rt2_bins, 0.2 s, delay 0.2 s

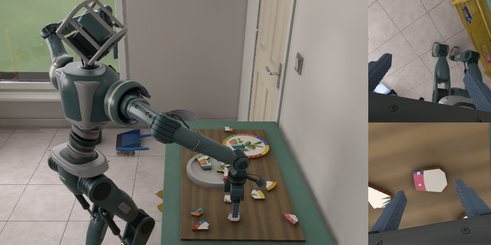R 176 -665 66, 0 0 -100, -75 -66 0, 74. L 329 301 399, 0 -1 -100, 0 -100 1, 110. Base. Camera -791 -1342 1033, 63 62 -47, 70 -71 1

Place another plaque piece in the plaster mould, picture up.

0 128 128 116 128 128 128 102 128 128 128 128 128 128 0 128 128 128
